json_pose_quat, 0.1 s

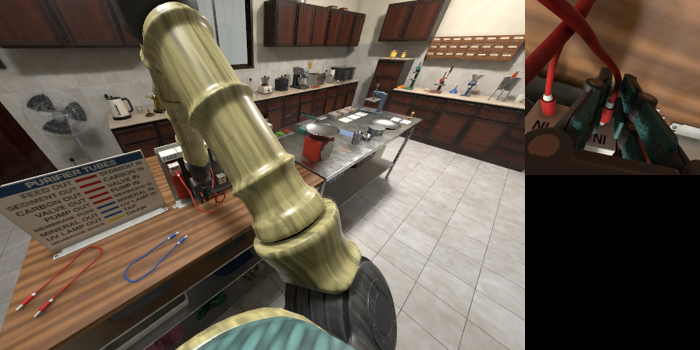R 711 -403 76, 30 -8 -95, 27 96 0, 13. Base. Head -54 36. Camera 102 -71 675, 48 -65 -59, -81 -59 0
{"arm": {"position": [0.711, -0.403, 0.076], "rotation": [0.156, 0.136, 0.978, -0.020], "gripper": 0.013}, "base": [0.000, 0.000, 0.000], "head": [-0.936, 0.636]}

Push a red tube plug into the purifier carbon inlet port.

{"arm": {"position": [0.723, -0.407, 0.077], "rotation": [0.157, 0.136, 0.978, -0.020], "gripper": 0.000}}
